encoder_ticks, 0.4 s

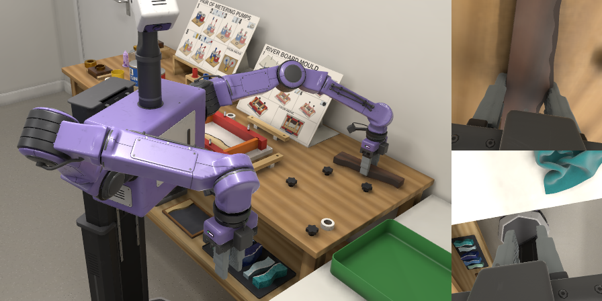R joints 169 42 16 105 -16 -95 74, 456 -330 262, 0 0 -100, -39 -92 0, 26. L joints 111 46 19 48 -16 -77 -14, 564 573 24, 0 0 -100, -28 -96 0, 50. Torso joints 745. Base. Camera 758 -991 958, -37 77 -51, 89 46 4
3975,2527,2226,3240,1871,967,2885,26,3315,2568,2264,2590,1869,1170,1883,50,745,0,0,2048

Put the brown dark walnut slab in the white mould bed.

3974,2528,2226,3240,1870,968,2884,26,3660,2650,2161,2992,1671,1194,1917,40,746,0,0,2048
